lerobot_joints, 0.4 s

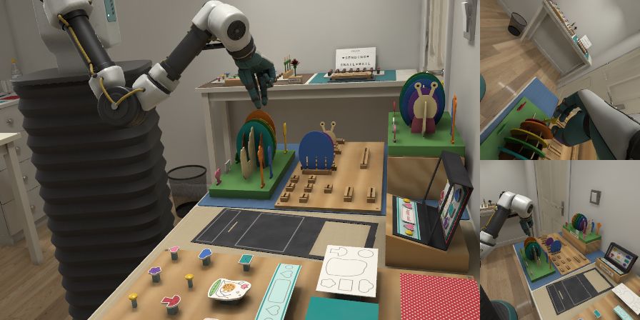R joints 18 15 116 49 -104 -54, 462 -201 164, 19 -6 -98, 29 96 0, 13, tips 15 33 125, 24 61 125, 6 61 125, -10 40 66, -22 39 60. Torso joints 456. Base. Camera 445 -1313 383, -4 95 -31, 100 1 -9
{"j1.pos": 18.4, "j2.pos": 15.4, "j3.pos": 115.8, "j4.pos": 49.1, "j5.pos": -103.5, "j6.pos": -53.5, "grip.pos": 13, "thumb_x.pos": 15.0, "thumb_y.pos": 33.0, "thumb_z.pos": 124.5, "index_x.pos": 23.6, "index_y.pos": 60.6, "index_z.pos": 125.2, "middle_x.pos": 6.4, "middle_y.pos": 60.7, "middle_z.pos": 125.2, "ring_x.pos": -9.9, "ring_y.pos": 40.4, "ring_z.pos": 65.7, "little_x.pos": -21.5, "little_y.pos": 38.8, "little_z.pos": 59.6, "t1.pos": 455.7, "forward.pos": 0.0, "left.pos": 0.0, "turn_left.pos": 0.0}

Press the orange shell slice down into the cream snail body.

{"j1.pos": 18.2, "j2.pos": 15.0, "j3.pos": 115.9, "j4.pos": 48.6, "j5.pos": -103.5, "j6.pos": -53.8, "grip.pos": 13, "thumb_x.pos": 14.8, "thumb_y.pos": 33.1, "thumb_z.pos": 124.6, "index_x.pos": 23.5, "index_y.pos": 60.8, "index_z.pos": 125.2, "middle_x.pos": 6.3, "middle_y.pos": 60.6, "middle_z.pos": 125.2, "ring_x.pos": -9.9, "ring_y.pos": 40.6, "ring_z.pos": 65.4, "little_x.pos": -21.0, "little_y.pos": 38.9, "little_z.pos": 59.3, "t1.pos": 455.7, "forward.pos": 0.0, "left.pos": 0.0, "turn_left.pos": 0.0}
